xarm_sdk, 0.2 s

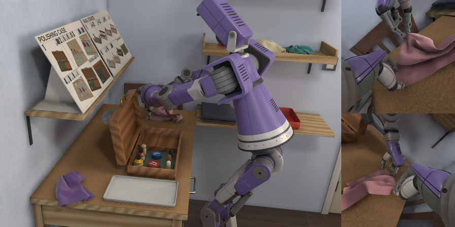R 551 -214 77, 7 6 -100, 77 63 9, 0, tips 16 40 123, 18 55 124, 7 45 62, -10 43 56. L 599 -104 15, 1 -2 -100, -44 90 -2, 22, tips 15 -21 124, 15 -72 125, 6 -43 74, -10 -40 66. Base. Camera -390 1459 826, 44 -81 -39, -87 -50 5
right.set_servo_cartesian([551.1, -214.0, 77.3, 175.0, -0.2, 129.0])
right.set_gripper_position(0)
right.move_thumb(16.4, 40.3, 122.8)
right.move_index(17.7, 54.6, 124.1)
right.move_middle(6.7, 44.9, 62.5)
right.move_ring(-10.2, 43.1, 55.5)
left.set_servo_cartesian([598.9, -104.1, 15.4, -178.9, 0.2, -154.1])
left.set_gripper_position(198)
left.move_thumb(15.0, -20.6, 124.0)
left.move_index(15.0, -72.5, 125.1)
left.move_middle(6.3, -43.4, 73.9)
left.move_ring(-10.0, -40.4, 65.9)
base.move(0.0, 0.0, 0.0)

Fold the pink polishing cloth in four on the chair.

right.set_servo_cartesian([551.1, -213.9, 76.9, 175.0, -0.3, 129.0])
right.move_thumb(17.7, 55.6, 116.6)
right.move_index(19.3, 40.1, 117.9)
right.move_middle(6.6, 45.0, 62.5)
right.move_ring(-10.2, 43.2, 55.5)
left.set_servo_cartesian([598.6, -103.9, 14.0, -178.9, 0.1, -154.0])
left.set_gripper_position(190)
left.move_thumb(15.1, -22.1, 124.0)
left.move_index(14.8, -71.5, 125.1)
left.move_middle(6.2, -43.5, 74.1)
left.move_ring(-9.9, -40.4, 66.0)
base.move(-0.1, -0.1, 0.0)
